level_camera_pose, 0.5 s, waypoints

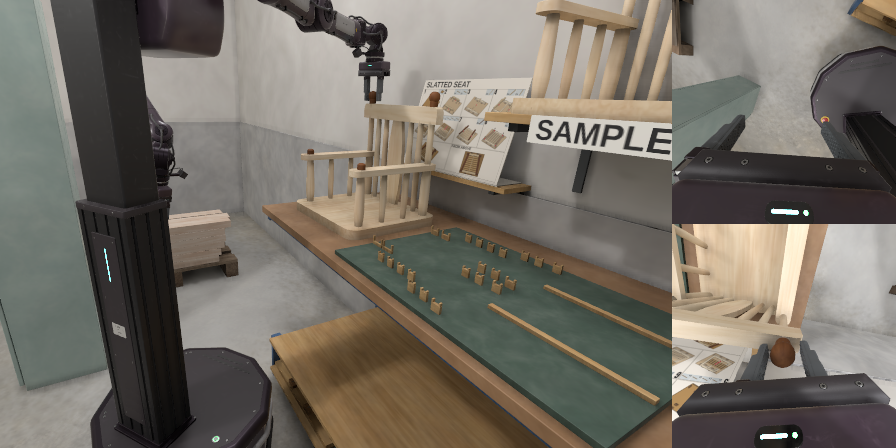R 135 1 1453, 1 100 1, -71 0 70, 44. L -600 404 1220, -21 97 9, 72 22 -66, 110. Base. Camera 1162, 1 32 95, 100 -3 0
R534500613501600501429500570044 L350601555479597509572522434110 B500500500

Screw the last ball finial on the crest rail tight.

R533485612501600501429500570044
